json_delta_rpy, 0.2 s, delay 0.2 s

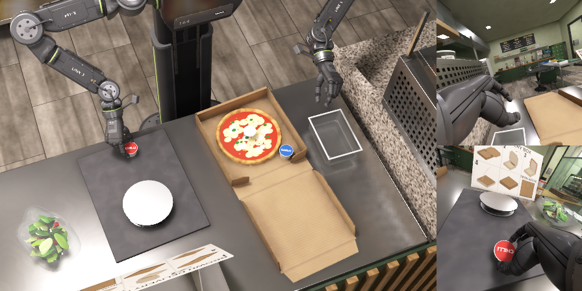R 349 -333 37, 19 32 -93, 86 -51 0, 24, tips 12 14 104, 13 65 105, 5 37 53, -8 35 48, -18 34 43. L 503 239 218, 53 -40 -75, -85 -24 -47, 14, tips 13 -21 105, 13 -58 106, 5 -37 62, -8 -34 55, -18 -33 50. Base. Camera 1406 -475 1736, -48 20 -85, 36 93 2

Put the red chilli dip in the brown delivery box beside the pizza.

{"right": {"position": {"x": 11.1, "y": 18.0, "z": 24.4}, "rotation": {"roll": 0.0, "pitch": 0.1, "yaw": -2.0}, "grip": 0.11}, "left": {"grip": 0.18}}
